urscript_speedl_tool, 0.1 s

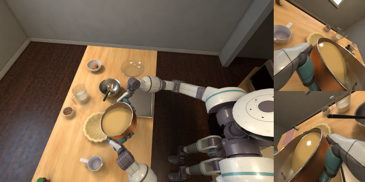R -65 1058 518, 15 46 -87, -87 49 10, 119, tips 7 -32 140, 22 159 134, 3 149 143. L -79 1057 357, 28 44 85, 87 -49 -3, 119, tips 7 32 140, 22 -157 136, 3 -149 143. Camera 1207, 3 82 57, 100 -4 0

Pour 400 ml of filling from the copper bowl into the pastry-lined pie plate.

speedl(in_tool([0.012, 0.021, -0.025, 0.07, -0.04, 0.05]), a=5) # right
rq_move(0) # right
set_thumb([0.000, 0.000, 0.000]) # right
set_index([0.000, 0.000, 0.000]) # right
set_middle([0.000, 0.000, 0.000]) # right
speedl(in_tool([0.021, -0.015, 0.005, 0.00, 0.00, -0.10]), a=5) # left
rq_move(0) # left
set_thumb([0.000, 0.000, 0.000]) # left
set_index([0.000, 0.000, 0.000]) # left
set_middle([0.000, 0.000, 0.000]) # left
